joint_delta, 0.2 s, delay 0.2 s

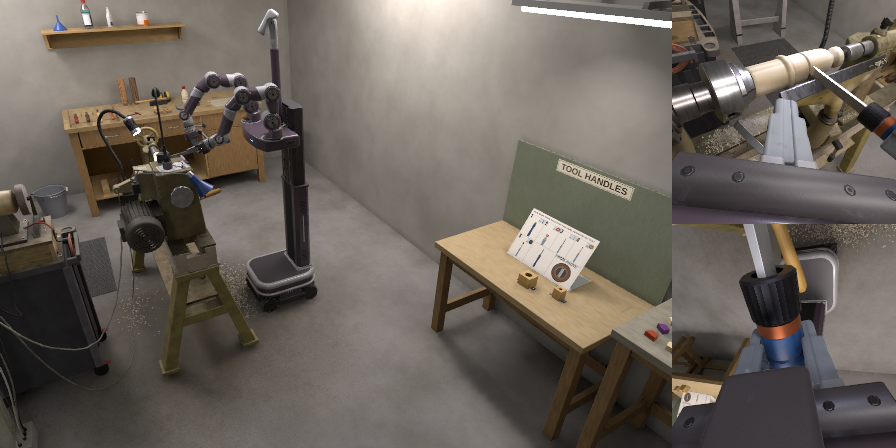R joints 3 20 49 73 21 50 -19, 431 -150 466, -16 28 -95, -1 -96 -28, 35. L joints -10 -4 84 77 145 47 14, 512 15 531, 74 -55 -38, -60 -80 -1, 0. Torso joints 975. Base. Camera 989 2731 1524, -41 -77 -49, -88 47 0

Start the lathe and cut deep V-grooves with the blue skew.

R500508495492498506503465 L500502499498499499501500 B500500500
